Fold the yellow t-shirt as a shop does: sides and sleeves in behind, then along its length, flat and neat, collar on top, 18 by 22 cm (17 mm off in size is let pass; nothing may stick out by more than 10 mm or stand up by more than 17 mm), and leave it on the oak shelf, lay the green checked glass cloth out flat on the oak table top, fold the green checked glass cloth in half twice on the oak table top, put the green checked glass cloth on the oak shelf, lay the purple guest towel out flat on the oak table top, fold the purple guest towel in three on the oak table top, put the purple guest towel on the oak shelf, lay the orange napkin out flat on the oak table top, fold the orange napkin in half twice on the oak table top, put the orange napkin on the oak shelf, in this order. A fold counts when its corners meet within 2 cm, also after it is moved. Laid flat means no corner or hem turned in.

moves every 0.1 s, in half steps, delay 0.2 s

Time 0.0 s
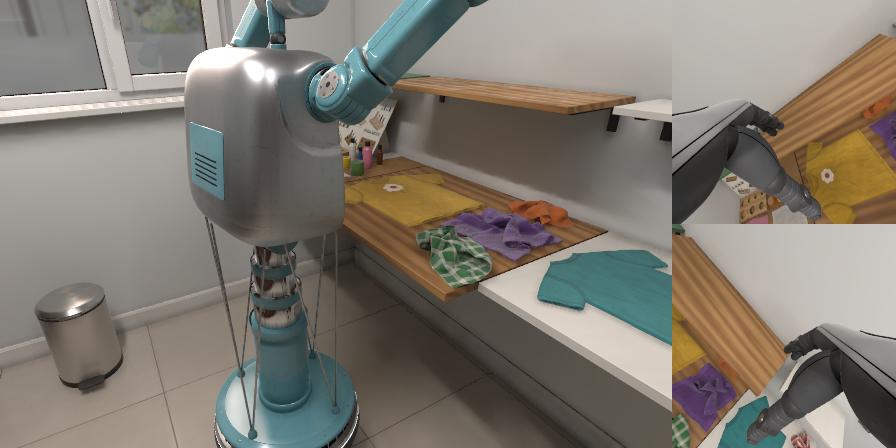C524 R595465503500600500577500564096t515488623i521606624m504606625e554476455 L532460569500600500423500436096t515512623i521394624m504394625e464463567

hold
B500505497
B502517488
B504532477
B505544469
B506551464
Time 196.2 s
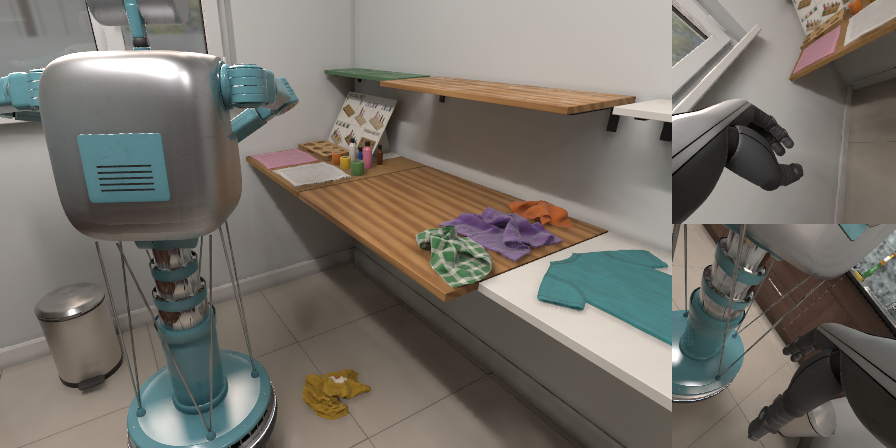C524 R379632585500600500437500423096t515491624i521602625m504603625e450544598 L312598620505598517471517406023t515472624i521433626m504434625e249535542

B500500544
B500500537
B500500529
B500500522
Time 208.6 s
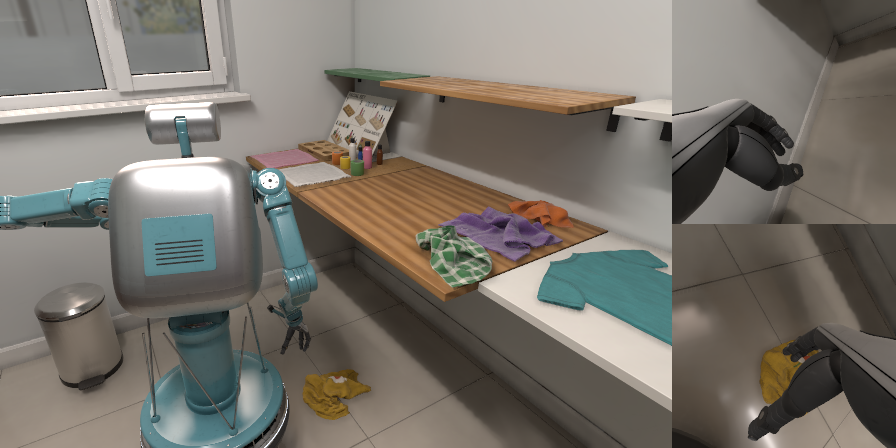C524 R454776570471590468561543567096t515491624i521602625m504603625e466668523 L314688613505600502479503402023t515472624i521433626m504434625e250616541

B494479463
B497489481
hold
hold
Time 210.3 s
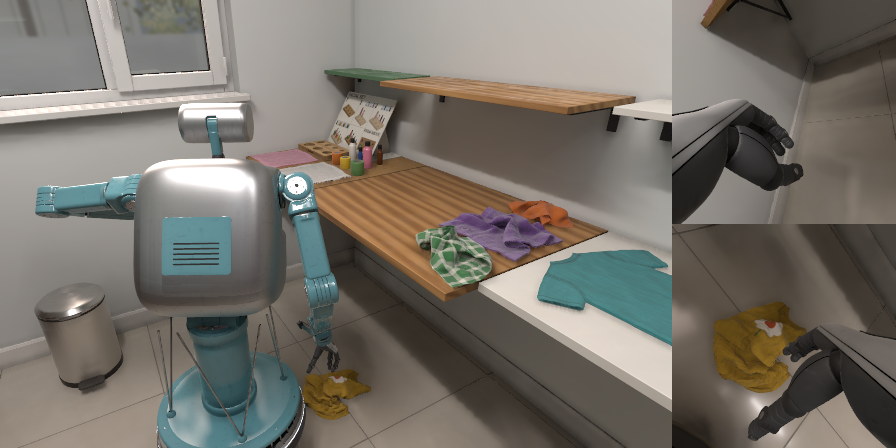C524 R477783551466589471569545557096t515491624i521602625m504603625e483669509 L342688621505600501466503406023t515472624i521433626m504434625e272616561

R514526468
R512524470498500502500
R510522474
R510518478
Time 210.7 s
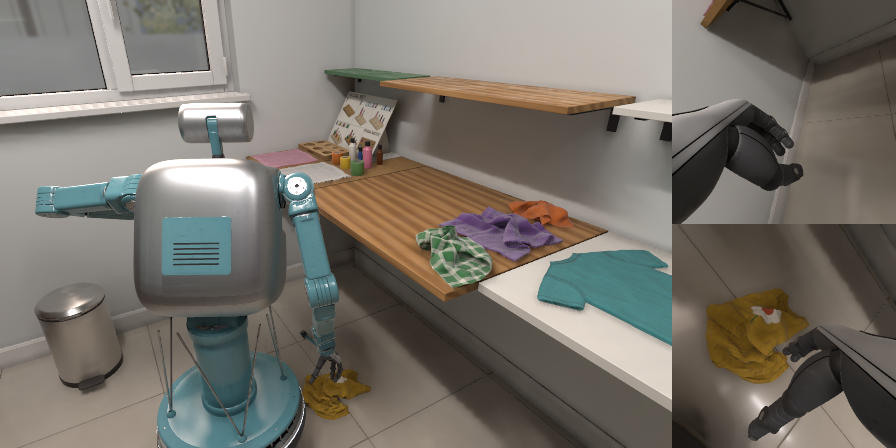C524 R479788544465589471568546557096t515491624i521602625m504603625e483670511 L342688621505600501466503406023t515472624i521433626m504434625e272616561

R506512484
R504508492
hold
hold
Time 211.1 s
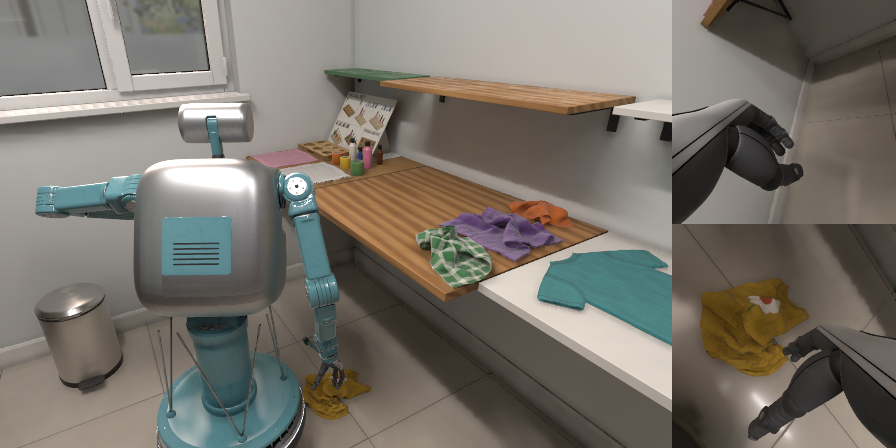C524 R481792540464588470568547557096t515491624i521602625m504603625e483671512 L342688621505600501466503406023t515472624i521433626m504434625e272616561

hold
Rt505503501i500503499
Rt533523501i501514494m500508499
Rt556552488i503525487m501521496
Rt552578468i505535476m501536488
Rt517586453m501536483
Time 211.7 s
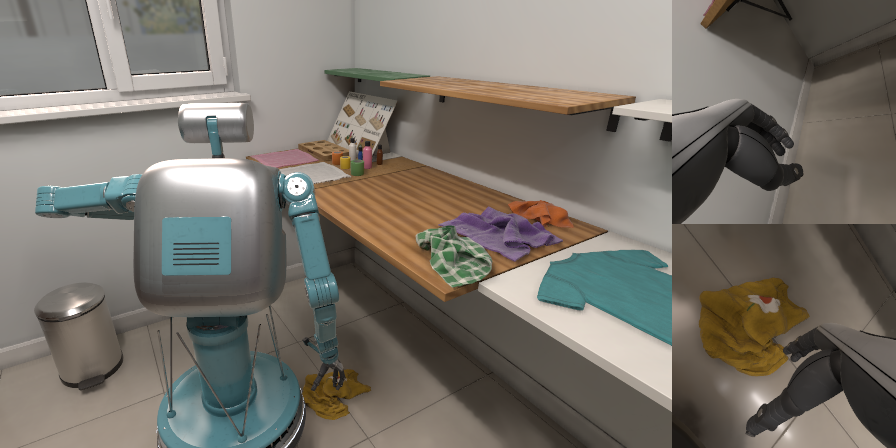C524 R481792540464588470568547557094t525496626i521606624m504604625e483671513 L342688621505600501466503406023t515472624i521433626m504434625e272616561

Rt488565461i503518484m500524486
Ri501506493m500514488
Rt484514493i501503496m500508492
Rt491505498i500502497m500505495
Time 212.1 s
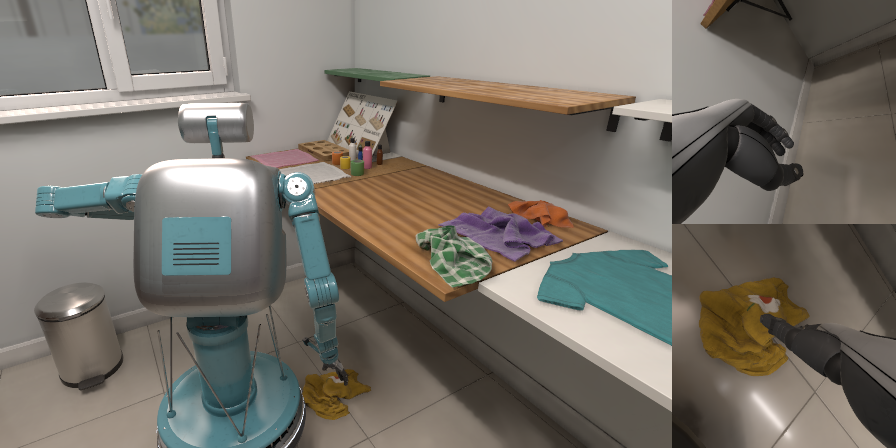C524 R481792540464588470568547557037t573590582i526639603m504645610e483671513 L342688621505600501466503406023t515472624i521433626m504434625e272616561

Ri500503497 B504498501
Rt499500500 B513491502
Rt499501500 B522484502
Rt498501500i500500499 B525482502
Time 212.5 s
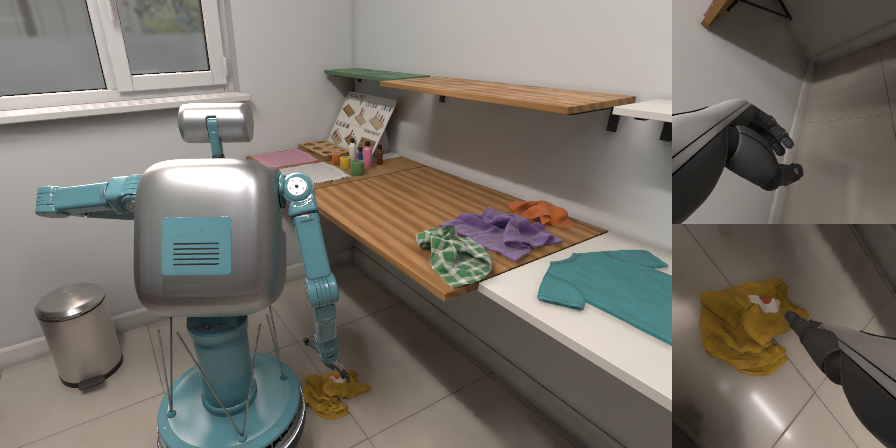C524 R481792540464589470568546557030t557603575i527643598m504653602e483671513 L342687622505600501466503406023t515472624i521433626m504434625e272616561

Rt500501500i500499500 B519487502
Rt500500499
hold
Rt498501500i500501500
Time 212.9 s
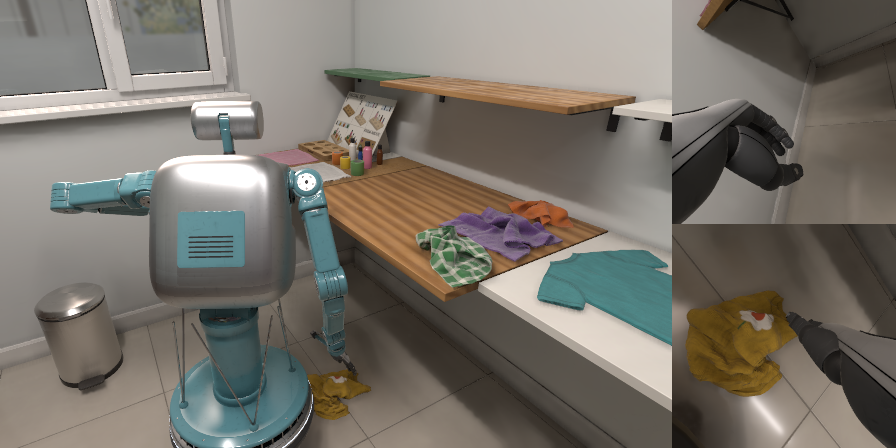C524 R488792550464588470567547557029t555604575i526643597m504653602e490671523 L348688631505600501467503406023t515472624i521433626m504434625e278616570

Rt499500500
Rt501500500
Rt501500500i500500499
Ri500501498
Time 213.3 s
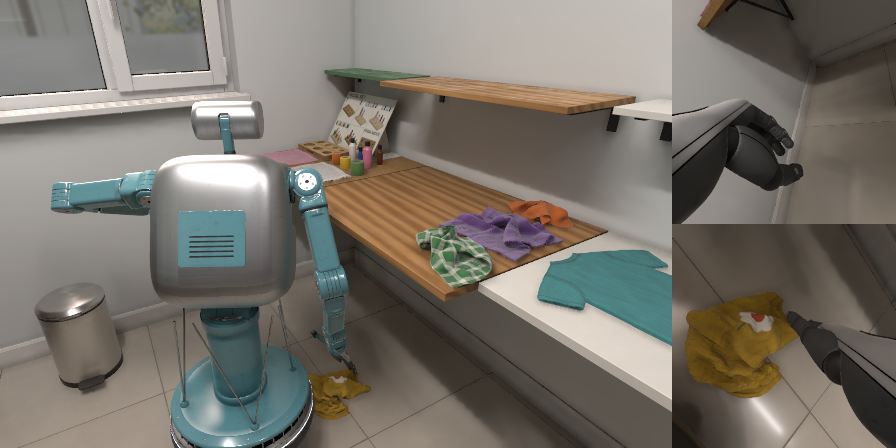C524 R488792550464588470567547557029t555604574i527644596m504653602e490671523 L348688631505600501467503406023t515472624i521433626m504434625e278616570

hold
Ri500501498
Rt499500500
hold
R498500502
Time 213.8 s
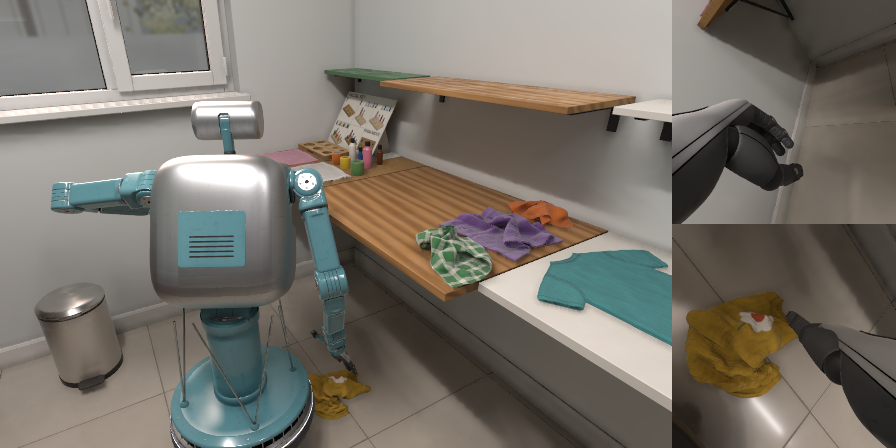C524 R488792550464588470567547557028t556604574i526642599m504653602e490671523 L348688631505600501467503406023t515472624i521433626m504434625e278616570

R496502506498500502500
R488504514494502504500
R482506522490502508500
R476506528488504510500
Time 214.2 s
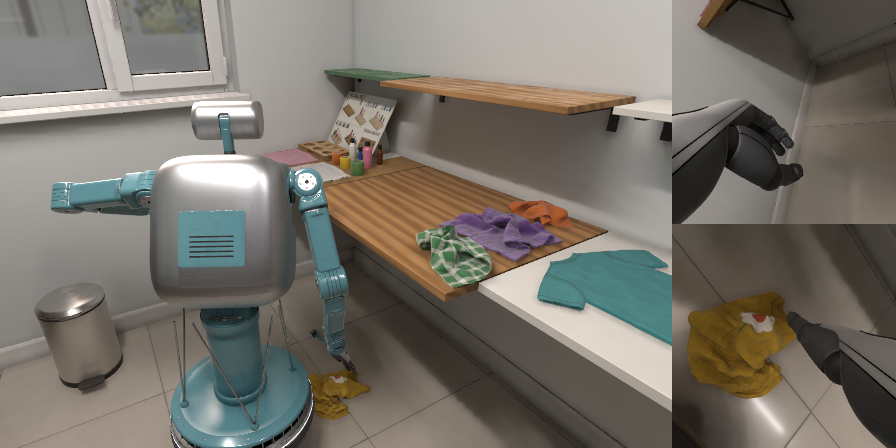C524 R487792551464588469567548557028t555604574i526641600m504653602e490671524 L348688631505600501467503406023t515472624i521433626m504434625e278616570

R474508532486504510500
R472508534486504512500
R470508536486504512500
R474510532488502510500
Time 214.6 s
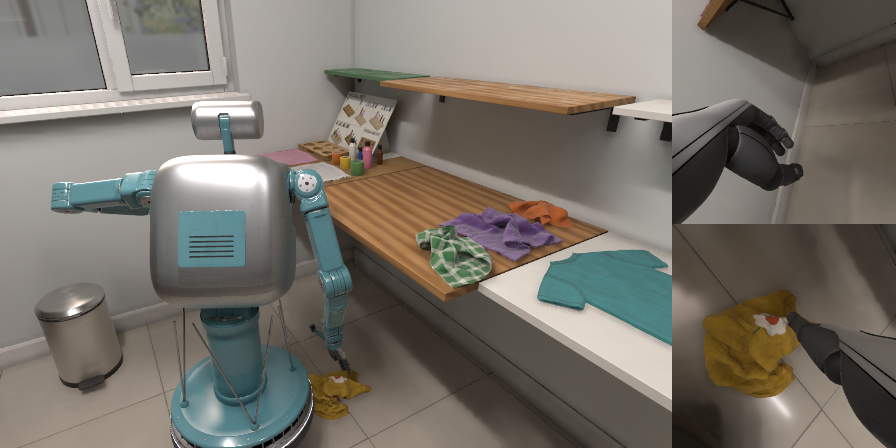C524 R482794557457582462565557550028t555604574i526641600m504653602e492674530 L348688631505600501467503406023t515472624i521433626m504434625e278616570

R476512528490502510500
R484516518492502506500
R490520512496502504500
R496522506
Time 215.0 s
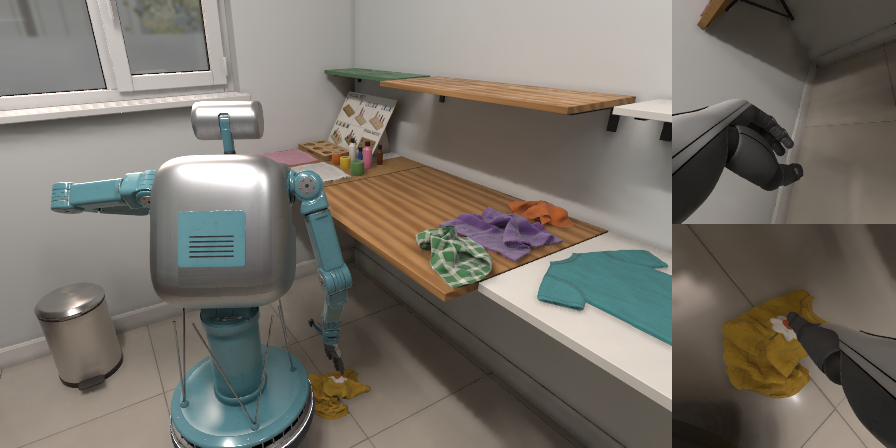C524 R476796563450575457561566543028t555604574i526641600m504653602e492678540 L348688631505600501467503406023t515472624i521433626m504434625e278616570

R500522502
R500522500
R500522500
R500522500
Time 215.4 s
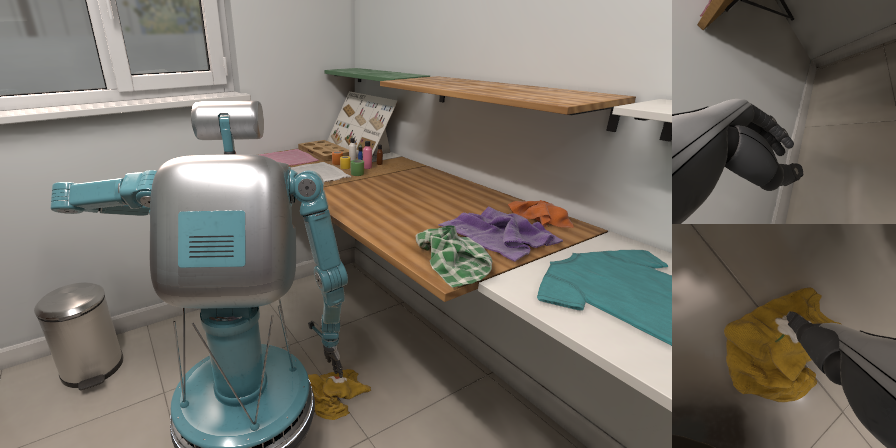C524 R475800564448574456561567542028t555604574i526641600m504653602e489680548 L348688631505600501467503406023t515472624i521433626m504434625e278616570

R500518500
R502512500
R500508500
hold
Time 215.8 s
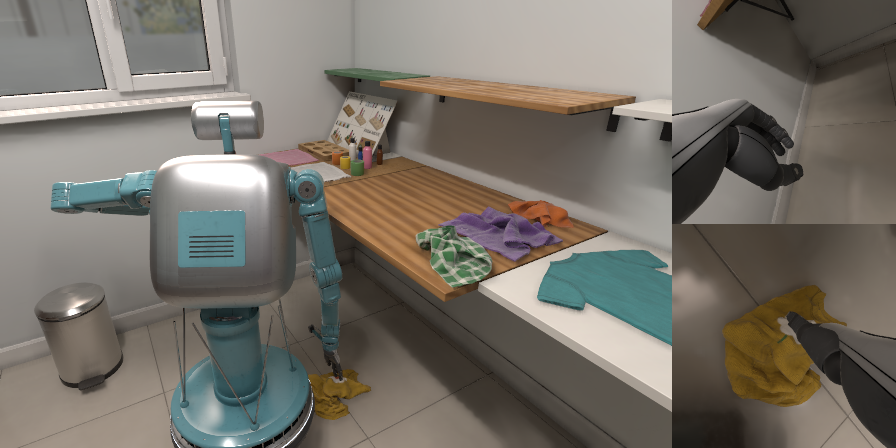C524 R475804564449574456561567542028t555604574i526641600m504653602e484682557 L348688631505600501467503406023t515472624i521433626m504434625e278616570

hold
R500500498
hold
hold
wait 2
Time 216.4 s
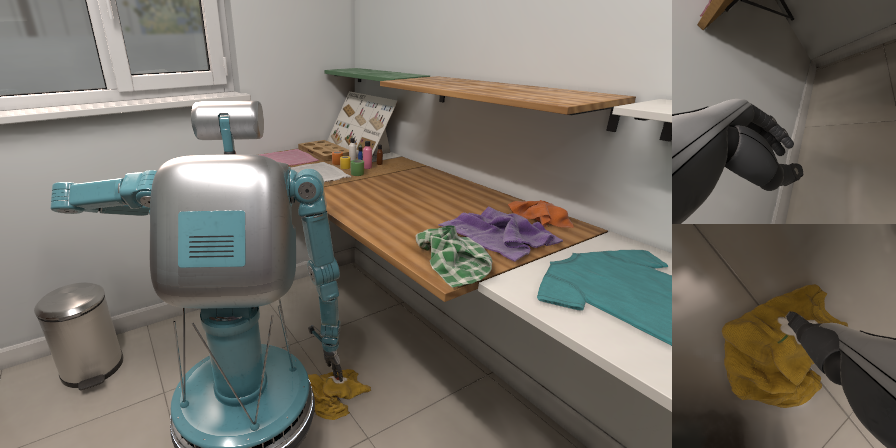C524 R475805564449574456561567542028t555604574i526641600m504653602e482682562 L348688631505600501467503406023t515472624i521433626m504434625e278616570

R502500498
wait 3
R498502500
R496502498
R494500498498500500500
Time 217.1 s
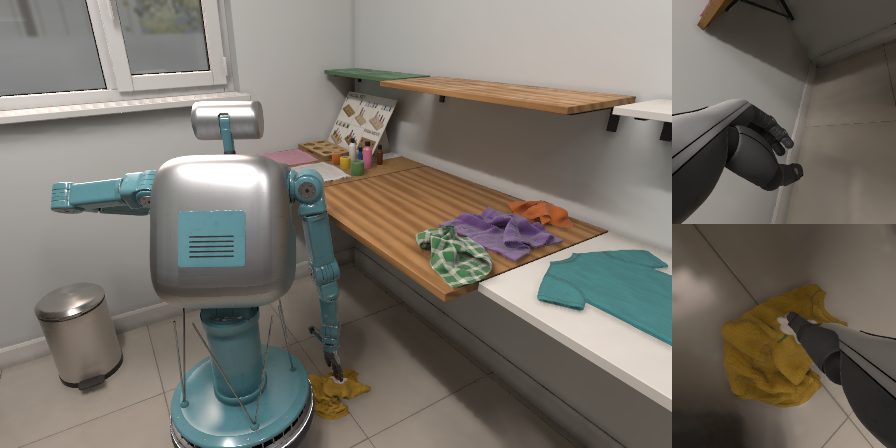C524 R475805564449574456561567542028t555604574i526641600m504653602e482682561 L348688631505600501467503406023t515472624i521433626m504434625e278616570

R492500494
R490500494500500502500
R488500492500500502500
R488500492498500502500
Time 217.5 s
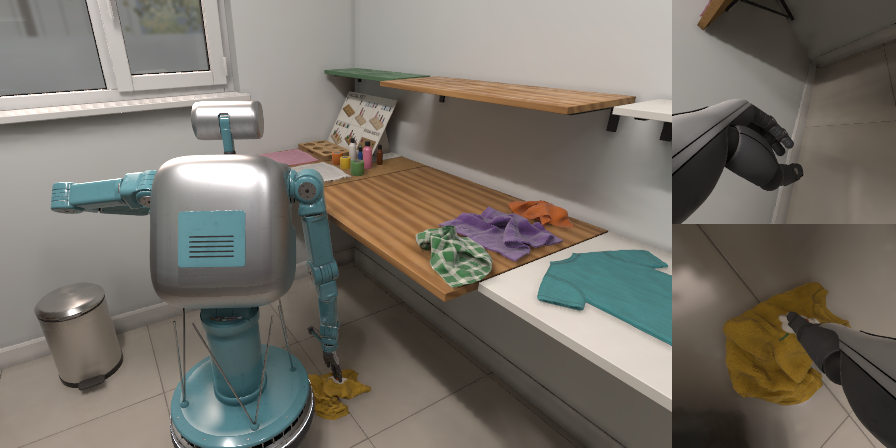C524 R474805563449573456561568542028t555604574i526641600m504653602e481682562 L348688631505600501467503406023t515472624i521433626m504434625e278616570

R488500490
R488500492498500502500
R488500490
R488500492500500502500
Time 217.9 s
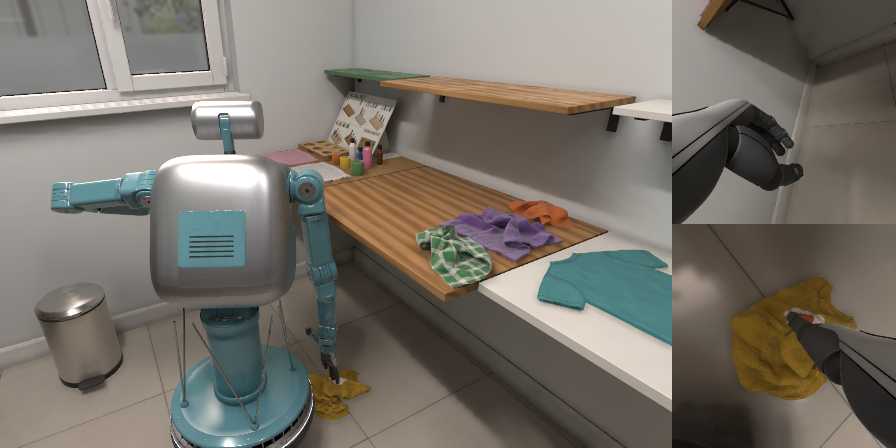C524 R472805561448572455560569541028t555604574i526641600m504653602e480683561 L348688631505600501467503406023t515472624i521433626m504434625e278616570

R486500490498500502500
R486500492498500502500
R488500492
R490500490498500502500
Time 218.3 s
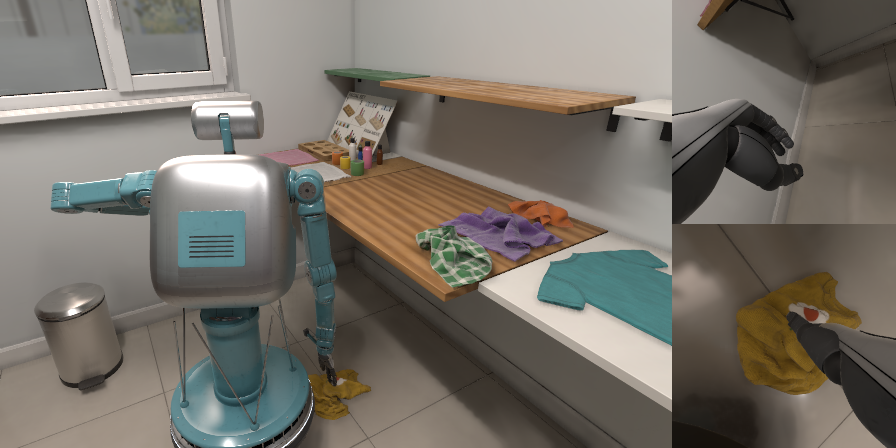C524 R469805559447571454559570540028t555604574i526641600m504653602e479683561 L348688631505600501467503406023t515472624i521433626m504434625e278616570

R488500492
R488500492500500502500
R488500490500500502500
R488498492498500502500
